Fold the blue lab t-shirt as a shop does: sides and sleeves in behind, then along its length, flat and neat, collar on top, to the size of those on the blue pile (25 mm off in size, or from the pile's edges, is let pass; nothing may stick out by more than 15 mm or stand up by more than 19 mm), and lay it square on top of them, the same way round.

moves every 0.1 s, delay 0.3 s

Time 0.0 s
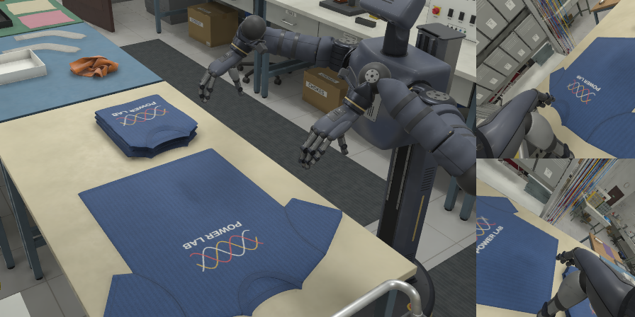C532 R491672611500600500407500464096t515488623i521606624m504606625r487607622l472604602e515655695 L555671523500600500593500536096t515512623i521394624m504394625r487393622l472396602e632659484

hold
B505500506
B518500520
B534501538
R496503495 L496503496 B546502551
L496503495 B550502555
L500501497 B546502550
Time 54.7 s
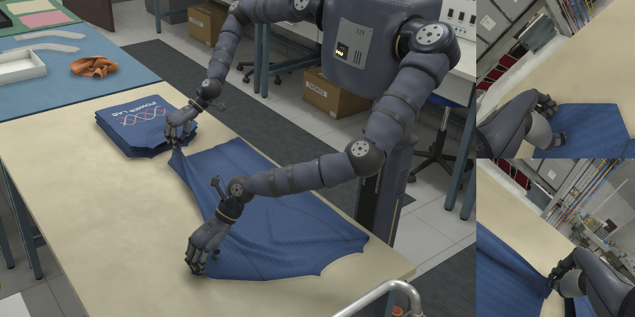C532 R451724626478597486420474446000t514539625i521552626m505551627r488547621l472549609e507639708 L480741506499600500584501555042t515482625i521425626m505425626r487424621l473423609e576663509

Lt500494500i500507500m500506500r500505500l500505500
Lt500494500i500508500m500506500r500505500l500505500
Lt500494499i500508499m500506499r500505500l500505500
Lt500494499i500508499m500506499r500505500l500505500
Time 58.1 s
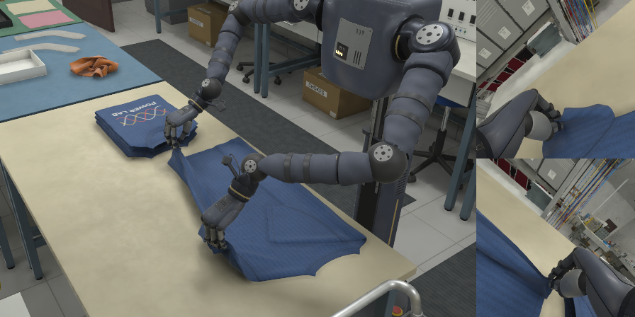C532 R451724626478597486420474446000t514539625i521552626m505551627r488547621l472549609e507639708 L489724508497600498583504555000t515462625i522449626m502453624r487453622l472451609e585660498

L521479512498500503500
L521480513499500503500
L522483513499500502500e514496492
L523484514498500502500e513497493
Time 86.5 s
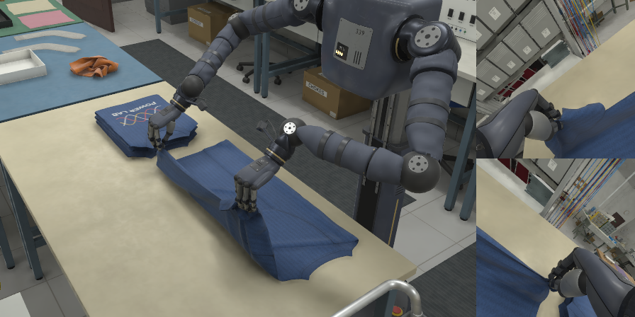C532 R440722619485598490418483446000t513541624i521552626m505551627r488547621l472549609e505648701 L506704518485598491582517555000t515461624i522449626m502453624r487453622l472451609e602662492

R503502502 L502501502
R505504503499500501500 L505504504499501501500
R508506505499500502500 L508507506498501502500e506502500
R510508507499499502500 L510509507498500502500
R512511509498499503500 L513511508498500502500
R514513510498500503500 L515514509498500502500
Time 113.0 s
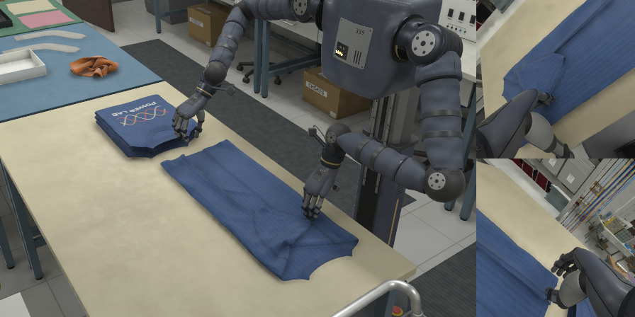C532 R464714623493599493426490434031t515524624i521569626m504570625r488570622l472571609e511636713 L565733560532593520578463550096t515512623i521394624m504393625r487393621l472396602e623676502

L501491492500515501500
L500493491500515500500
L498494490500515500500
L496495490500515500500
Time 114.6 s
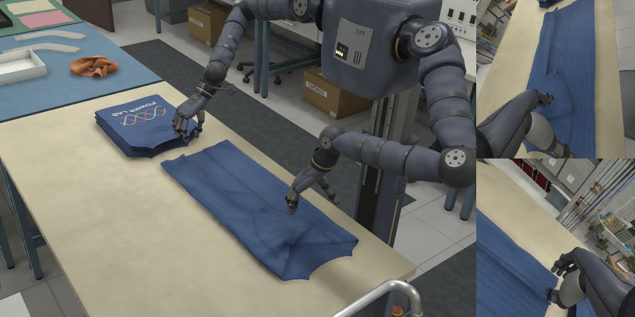C532 R465714623493599493426490434031t515524624i521569626m504570625r488570622l472571609e511636713 L554720538533594490590466471096t515512623i521394624m504393625r487393621l472396602e620653483

L486500486500508501500
L493499493500505501500
L498499498
hold
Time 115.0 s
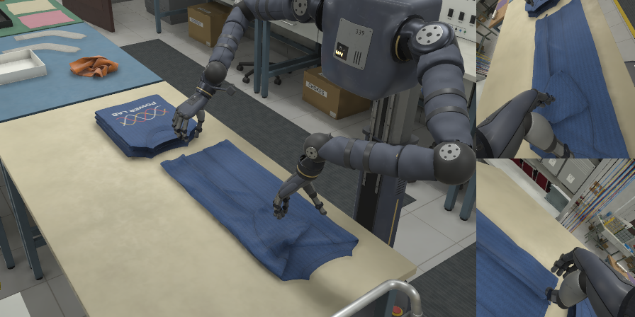C532 R464714623493599493426490434031t515524624i521569626m504570625r488570622l472571609e511636713 L545720530530594484582466454096t515512623i521394624m504393625r487393621l472396602e615649482

hold
L499504499500501499500
L498509498500503499500
L496513497500504499500
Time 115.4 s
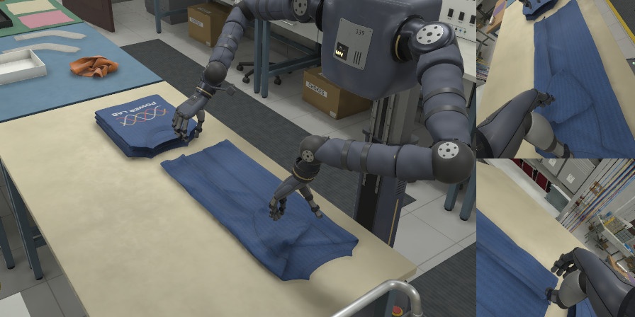C532 R465714623493599493426490434031t515524624i521569626m504570625r488570622l472571609e511636713 L543719528529594482580466450096t515512623i521394624m504393625r487393621l472396602e614649482

L495516497499506499500
L494517496499507500500
L494517496499508500500
L495517495499510499500
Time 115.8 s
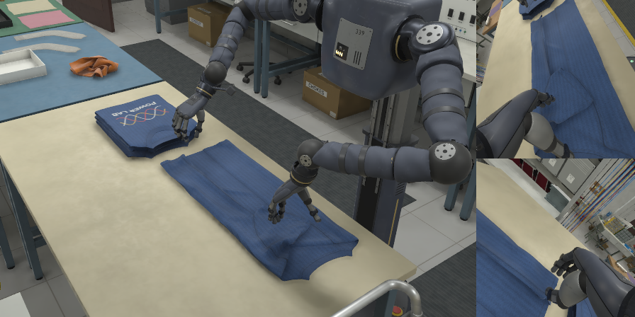C532 R464714623493599493426490434031t515524624i521569626m504570625r488570622l472571609e511636713 L542723527529594481578465448096t515512623i521394624m504393625r487393621l472396602e612650482

L497516493499511498500
L502511489499509499500
L507507486499505500500
L510503484500502500500e510493495
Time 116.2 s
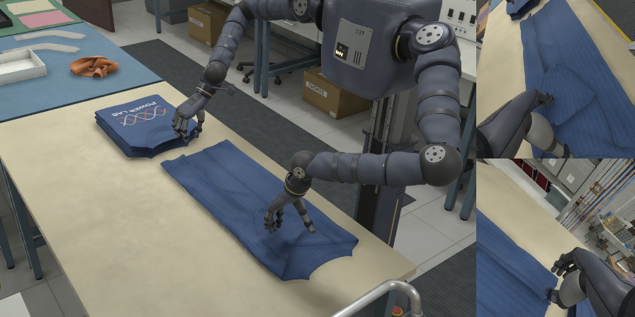C532 R464714623493599493426490434031t515524624i521569626m504570625r488570622l472571609e511636713 L540730525528593476570463439096t515512623i521394624m504393625r487393621l472396602e608652484

L511501484e511492494
L511500484
L512501484
L511501484500500500500
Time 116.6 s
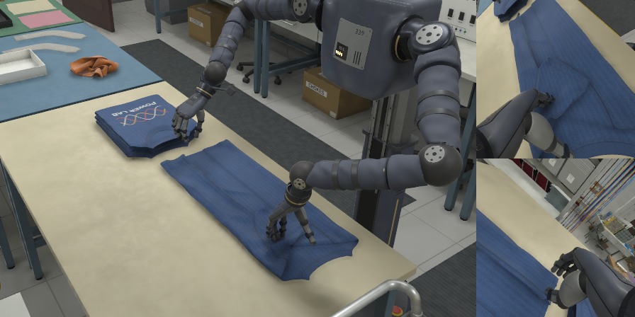C532 R464714623493599493426490434031t515524624i521569626m504570625r488570622l472571609e511636713 L542734519527593473564462433096t515512623i521394624m504393625r487393621l472396602e610651483

L511501484m500502501
L512501484
L512500484
L512500484
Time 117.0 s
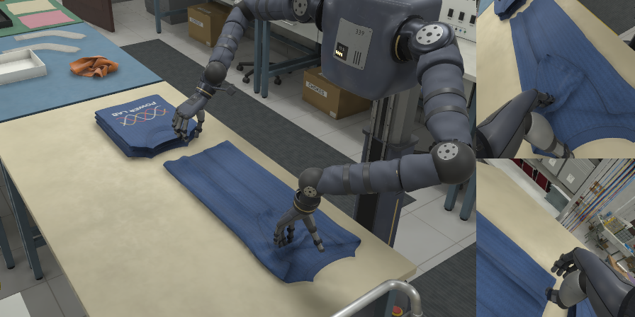C532 R464714623493599493426490434031t515524624i521569626m504570625r488570622l472571609e511636713 L546734512526593473564463433096t515512623i521394624m504393625r487393621l472396602e615649481

L511500485
L509501488
L507501491
L504500496m501502500
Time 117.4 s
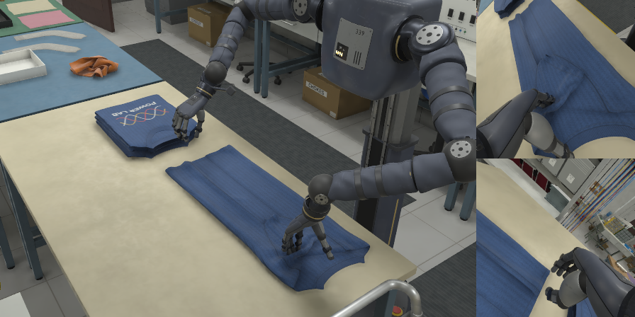C532 R464714623493599493426490434031t515524624i521569626m504570625r488570622l472571609e511636713 L552734505526593473564463433096t515512623i521394624m504393626r487393621l472396602e621646480

hold
hold
hold
Lm500501500
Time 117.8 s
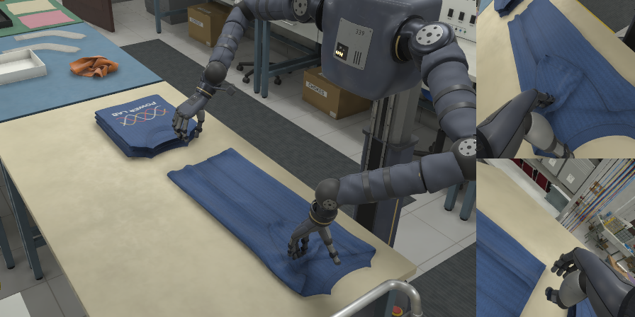C532 R465714623493599493426490434031t515524624i521569626m504570625r488570622l472571609e511636713 L554734502526593473564463433096t515512623i521394624m504393626r487393621l472396602e624645480

L500499499
L501497498m499501500
L502496497
L504497494m499500500
L506498492499501500500m500499500
L507499491
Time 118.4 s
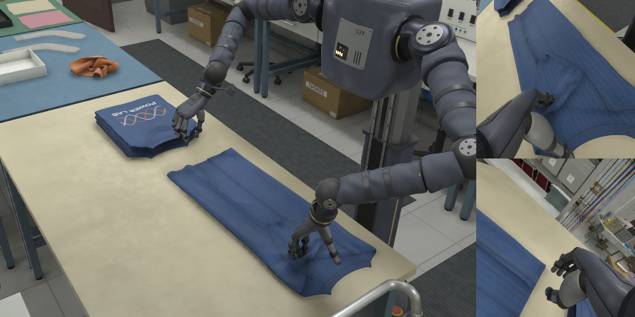C532 R464714623493599493426490434031t515524624i521569626m504570625r488570622l472571609e511636713 L555734501526593473564462433096t515512623i521394624m505395625r487393621l472396602e624645479

L508500491500500500500
L509500491
L508500492
L506500494
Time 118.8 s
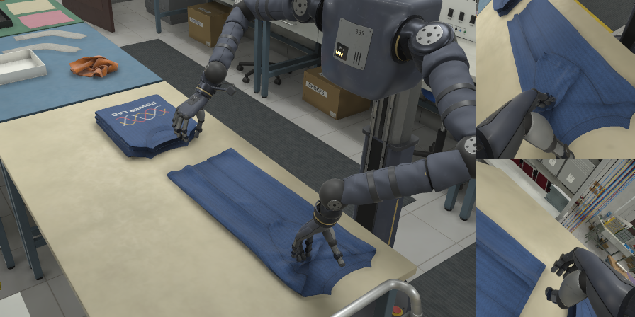C532 R464714623493599493426490434031t515524624i521569626m504570625r488570622l472571609e511636713 L557733498526592472563462433096t515512623i521394624m504394625r487393621l472396602e627643479

L504501496
hold
hold
hold
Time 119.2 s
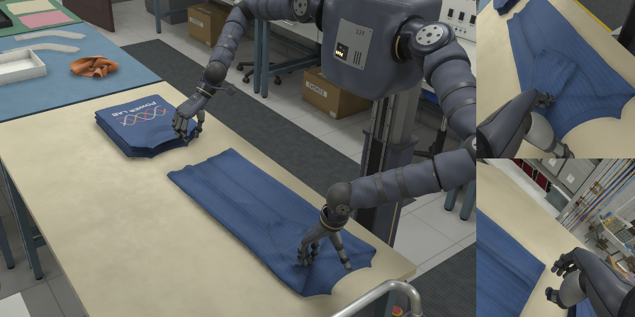C532 R465714623493599493426490434031t515524624i521569626m504570625r488570622l472571609e511636713 L560733495526592472564462433096t515512623i521394624m504394625r487393621l472396602e630642479

L500491501501501501500
L501481501503502503500
L501471503505503505500
L500465507506503506500e515482497
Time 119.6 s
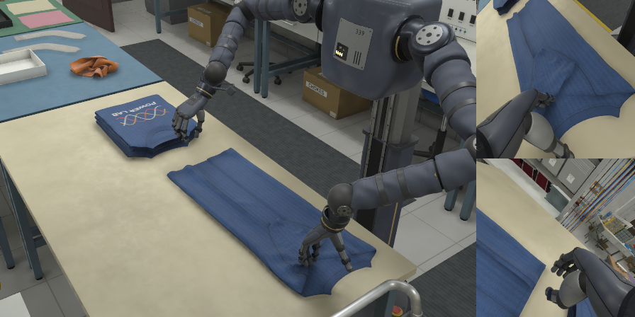C532 R464714623493599493426490434031t515524624i521569626m504570625r488570622l472571609e511636713 L561733494526593473564462433096t515512623i521394624m504394625r487393621l472396602e630642479

L499464514507503505500
L497468521507504505500
L495474528506504505500
L493478532506503504500
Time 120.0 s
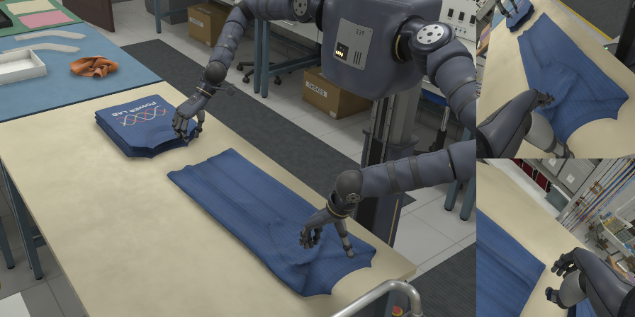C532 R465714623493599493426490434031t515524624i521569626m504570625r488570622l472571609e511636713 L560720497518596479563472428096t515512623i521394624m504394625r487393621l472396602e636636478

L493482534505502503500
L493485535505502504500
L492490536505502504500
L492493536504502503500
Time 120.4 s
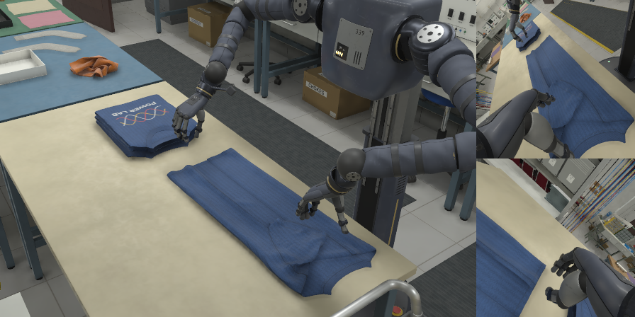C532 R465714623493599493426490434031t515524624i521569626m504570625r488570622l472571609e511636713 L558709510510599487561483422096t515512623i521394624m504394625r487393621l472396602e638633477

L494495531503502502500
L496498522503502502500
L498500511
hold
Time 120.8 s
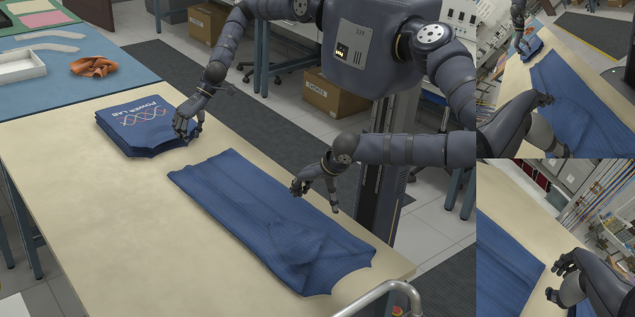C532 R465714623493599493426490434031t515524624i521569626m504570625r488570622l472571609e511636713 L554705525505600492559491420096t515512623i521394624m504394625r487393621l472396602e635636477

hold
L500500500
R500500499
R500500498 B500500498
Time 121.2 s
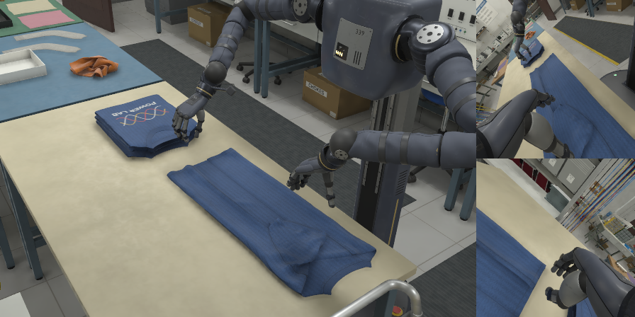C532 R465714623493599493426490434031t515524624i521569626m504570625r488570622l472571609e511636713 L554704529504600494558493419096t515512623i521394624m504394625r487393621l472396602e633637478

R500500497500499500500 L499500501 B500500495
R500500496 L497500502500501500500 B500500491
R500500495500499500500 L496499503e493498499 B500500488
R499501494500499500500 L495499503500501500500 B500500485
R499500491500498500500 L496500502500501500500 B500500483
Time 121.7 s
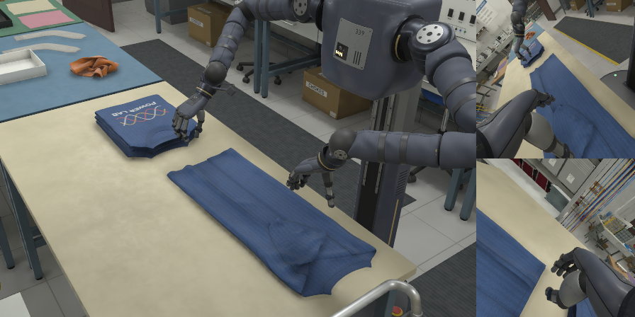C532 R465714623493599493426490434031t515524624i521569626m504570625r488570622l472571609e511637713 L553704530504600495557493418096t515512623i521394624m504394625r487393621l472396602e632637477

R499500487500497500500 L497500502500502500500 B500500481
R499500484500497500500 L497500502 B500500479
R499500483500497500500 L497500502 B500500478
R499500482500496500500 B500500477
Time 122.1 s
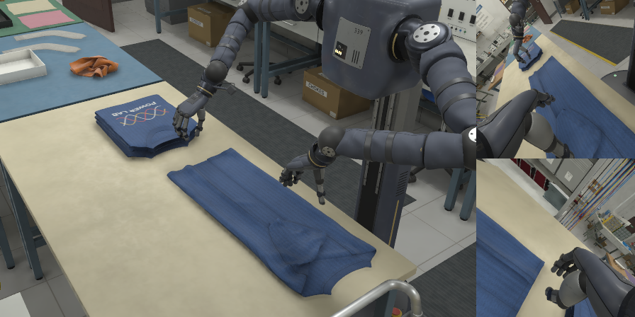C532 R465714626493599493424490436031t515524624i521569626m504570625r488570622l472571609e515639715 L548704534503600494552493415096t515512623i521394624m504394625r487393621l472396602e624637476

R498500481500496501500 L499500501 B501500478
R499499479500496500500 B501500478
R499499479500496500500 L500500499 B500500479
R498500481500496500500 L501500499 B500500481
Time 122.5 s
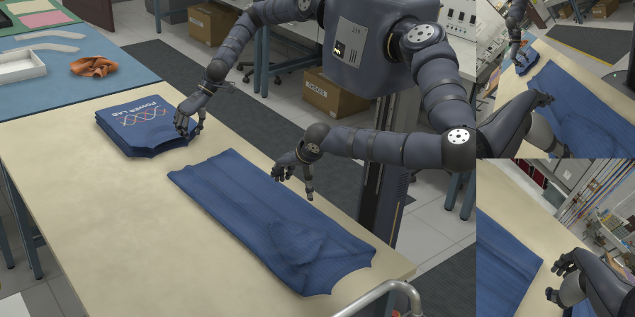C532 R465714629493599493423490437031t515524624i521569626m504570625r488570622l472571609e520644717 L542704538503600494546493411096t515512623i521394624m504394625r487393621l472396602e613638476

R498500482500496500500 L503500499 B500500485
R499499482500496500500 L503500498 B500500487
R499500484500497500500 L503500497500499500500 B500500489
R499500487500498500500 L503500497 B500500492
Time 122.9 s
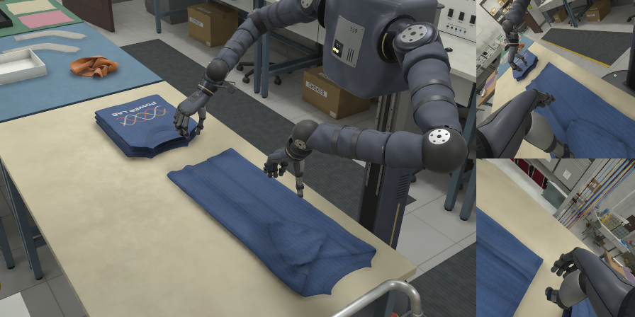C532 R465714629492599493423490437031t515524624i521569626m504570625r488570622l472571609e523650717 L537704542503600494540493409096t515512623i521394624m504394625r487393621l472396602e605638476

R499500490499498500500 L503500497500498500500
R500499492 L504499496
R500499493500498500500 L504499496500499500500
R500500495 L503500498500499500500
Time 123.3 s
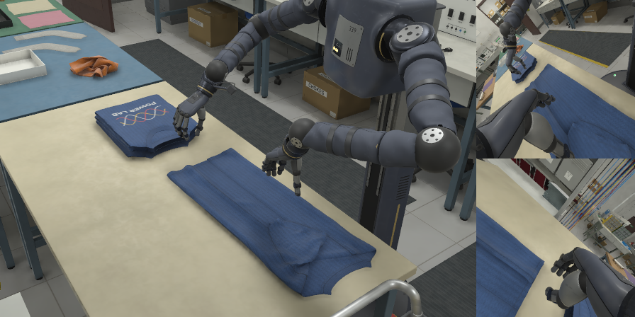C532 R465714626493600493424490436031t515524624i521569626m504570625r488570622l472571609e524654715 L536704544502600494538493408096t515512623i521394624m504394625r487393621l472396602e602637475

R499500497 L501500499
hold
R500500501
hold
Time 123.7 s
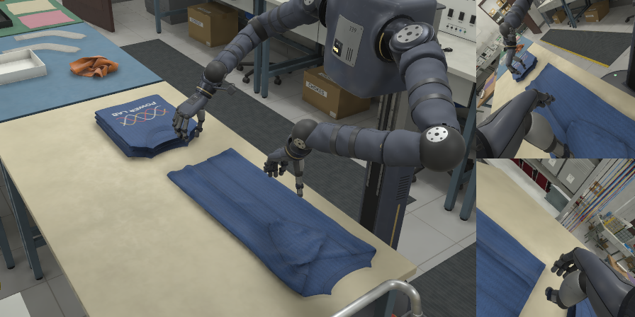C532 R465714624493599493426490434031t515524624i521569626m504570625r488570622l472571609e523655714 L537704542502600494540493408096t515512623i521394624m504394625r487393621l472396602e604636475

hold
hold
R500500499500498500500t500494500i500507500m500506500r500506500l500507500 L498500506t500492501i500508501m500508500r500509500l500506503
R499500497500496500500 L497500513500499500500t500489501i500512501m500512500r500513500l500509505
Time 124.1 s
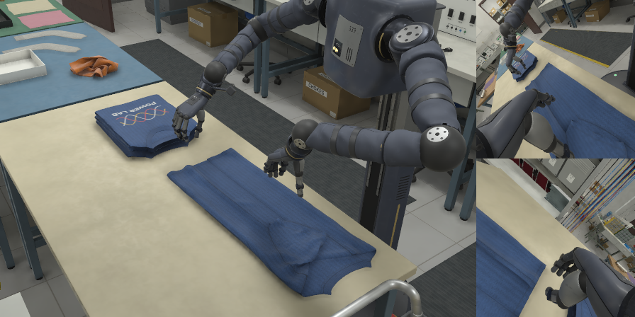C532 R465714624493599493426490434031t515524624i521569626m504570625r488570622l472571609e523655714 L537704542503600494540493409096t515512623i521394624m504394625r487393621l472396602e604636475

R498500496501494500500 L495501520t500487501i500513501m500512500r500513500
R499500494501491500500r500502500 L493502526500498500500t500487500i500512500m500512500r500513500
R498500492501488500500 L490502534501497500500t500488500i500512500m500512500r500513500l501509503
R498501492501486499500 L489503539501497501500t500488500i500511500m500512500r500513500l501511503
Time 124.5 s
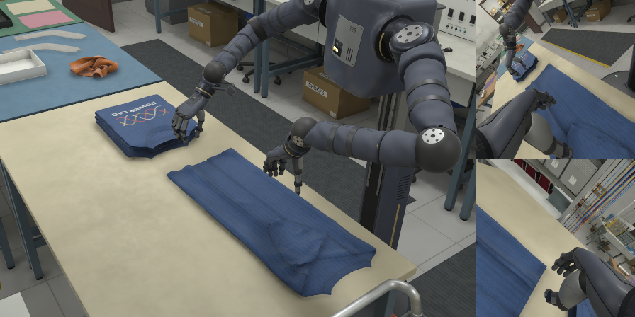C532 R464714623493599493428490431041t515519624i521575626m504575625r487575622l472577609e522655713 L537704546503600494541493409085t515503624i521404625m504403625r487403621l472402605e602638475

R498501491501485499500 L488504542501498501500t500488500i500511500m500512500r500511500l500510502
R497501491501485500500 L487505542501497500500t500495500i500502500m500501500r500504500l500508500
R497502491501485500500 L487505541501497500500t501482497i500508499m500504499r500503500l500507500
R497502492501485500500 L487506540500497501500t500498500i500502500m500503500l500504500
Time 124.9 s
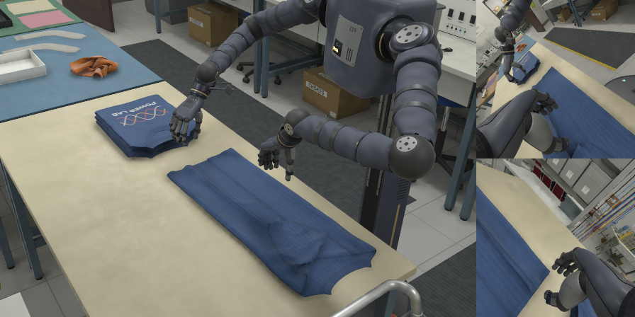C532 R464715620495600494442492419043t515518624i521576626m504576625r487576622l472578609e518653711 L532705561502600495544494410056t515489624i521418626m504417625r487419621l473413609e592644480

R497502492501485500500 L487507539500497501500t501488498i500510499m500507499l500503500
R497503492501485500500 L487508538501497501500t499506501i500499500m500502500e473517527
R498504493501485499500 L487508538501497501500
R497503493501484500500 L486508537501497501500
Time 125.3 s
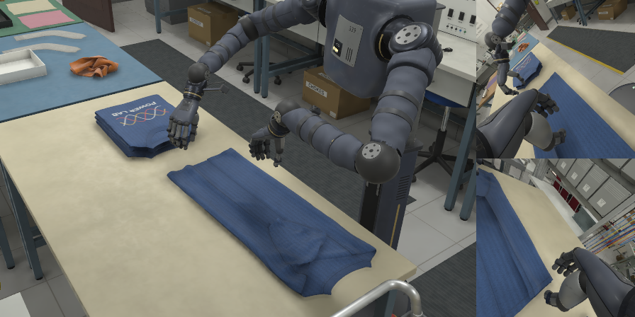C532 R462716616496600494462493408043t515518624i521576626m504576625r487576622l472578609e514652707 L527708579502600495548495412039t516477624i521425625m504423625r487423621l473420609e578654489

R496503494501484500500 L486509535501497501500
R497504494501485500500 L485509534501497501500
R497504494502485500500 L485510533501497501500
R496504495502485500500 L485510532501497501500
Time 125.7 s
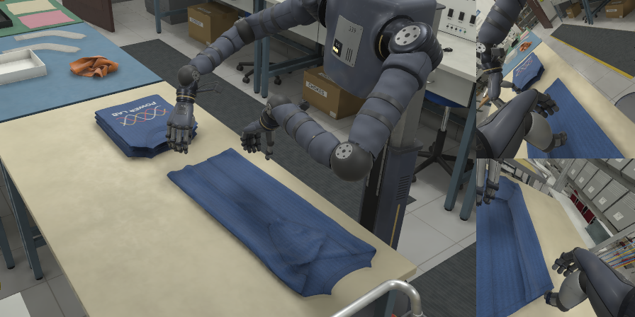C532 R461717613498600495484495401043t515518624i521576626m504576625r487576622l472578609e510653702 L521712595502600497552496415043t515482624i521424625m504424625r487423621l473422609e567661502

R496505495501485500500 L484510531501497500500
R496505495501484500500 L484510530501497500500
R496505496501484500500 L483511529
R496506497501485500500 L483511528501498501500
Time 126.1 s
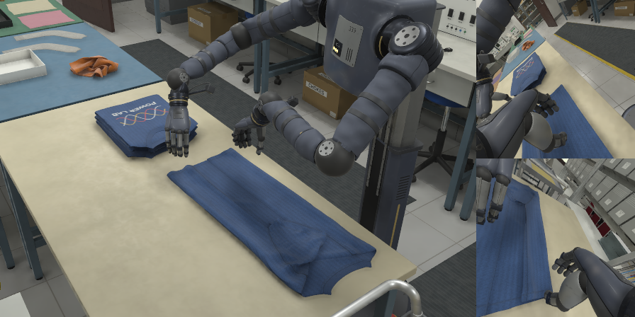C532 R460719610500600497507497400043t515518624i521576626m504576625r487576622l472578609e506655694 L514716610502600498556497417043t515482624i521424625m504424625r487423621l473422609e560667515

R495509497501485500500 L483512527
R496512497501485500500 L483514526500499501500e490501529
R496514497501485500500 L483516525500499501500e491500529
R496516497501485501500 L484516523501499501500
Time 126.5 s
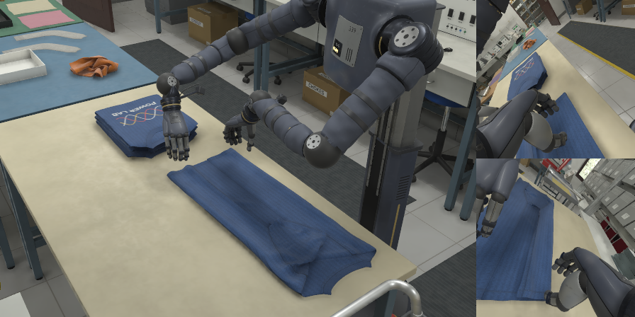C532 R458722609500600498529498404043t515518624i521576626m504576625r487576622l472578609e503656685 L507721622502600499558498419043t515482624i521424625m504424625r487423621l473422609e555670529

R497515497501487501500 L487515520
R498512498501489500500 L489513517
R499509499501492500500 L492510512501499501500
R499506499500494501500 L495507508
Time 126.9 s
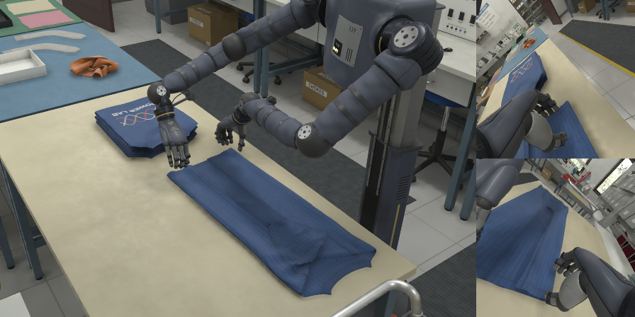C532 R456728608500600499550499413043t515518624i521576626m504576625r487576622l472578609e500657674 L500728633501600499559499419043t515482624i521424625m504424625r487423621l473422609e551671542

R499503499 L498503504
R500501500500499500500
L500500500
hold
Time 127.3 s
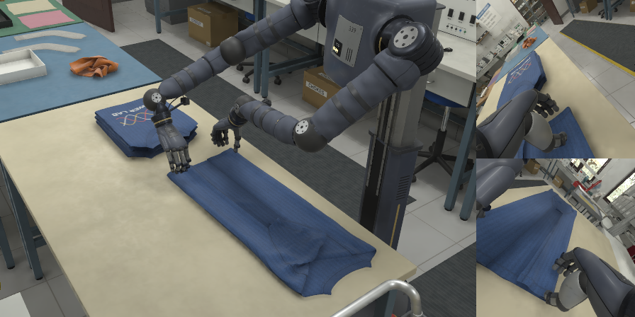C532 R455732607500600500560500420043t515518624i521576626m504576625r487576622l472578609e499657665 L497732638501600500560500420043t515482624i521424625m504424625r487423621l473422609e551671550

hold
R500503500 L500502500
R500506500 L500505500
R501508499 L501508499
R501510499 L501510499
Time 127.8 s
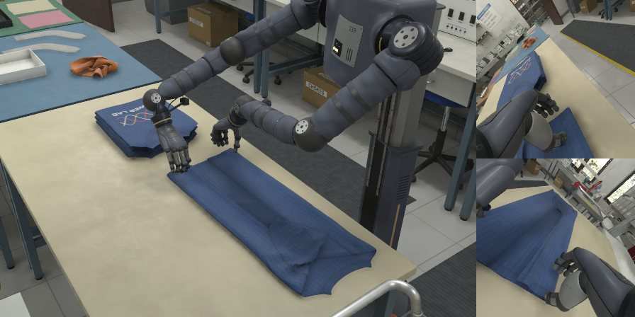C532 R455732607500600500560500420043t515518624i521576626m504576625r487576622l472578609e499657665 L497732638500600500560500420043t515482624i521424625m504424625r487423621l473422609e551671550

R501512499 L500512499499500501500
R502511499 L500512500
R501509500 L501509499
R500506500 L501506499
